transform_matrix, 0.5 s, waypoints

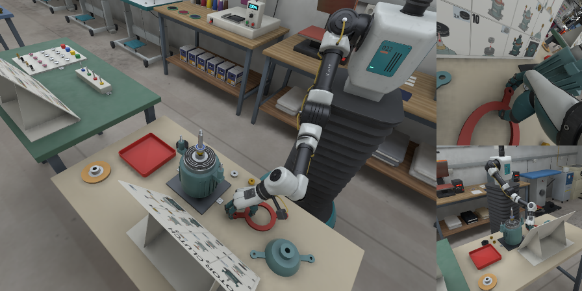R 601 -242 14, 0 0 -100, 50 -87 0, 56, tips 14 11 125, 24 81 126, 5 82 125, -10 42 56, -22 42 51. Base. Camera 1012 -185 770, -64 -28 -71, -47 88 8
matrix: 0.865 0.501 0.003 0.601 0.501 -0.865 -0.002 -0.242 0.002 0.003 -1.000 0.014; gripper: 0.056; thumb: 0.014 0.011 0.125; index: 0.024 0.081 0.126; middle: 0.005 0.082 0.125; ring: -0.010 0.042 0.056; little: -0.022 0.042 0.051
base: 0.000 0.000 0.000

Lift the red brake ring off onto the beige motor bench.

matrix: 0.861 0.509 0.001 0.600 0.509 -0.861 -0.001 -0.243 0.000 0.001 -1.000 0.039; gripper: 0.069; thumb: 0.014 0.005 0.125; index: 0.024 0.087 0.126; middle: 0.006 0.088 0.125; ring: -0.010 0.041 0.060; little: -0.021 0.039 0.055
